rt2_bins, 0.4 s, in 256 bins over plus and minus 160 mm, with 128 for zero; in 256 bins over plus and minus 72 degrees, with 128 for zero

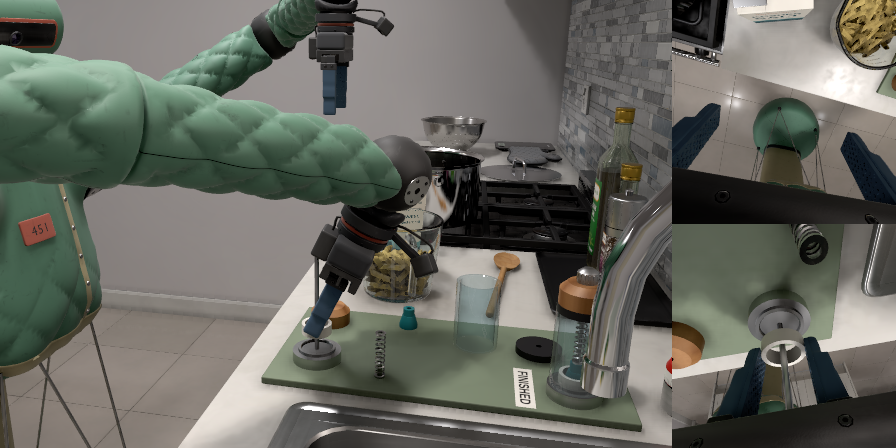R 666 -238 977, -43 0 -90, 0 -100 0, 37. L 622 160 1205, 0 0 -100, 0 -100 0, 110. Camera 804 -964 1311, -15 95 -28, 99 16 1

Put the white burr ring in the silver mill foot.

0 128 128 113 128 128 128 191 128 128 128 128 128 128 0
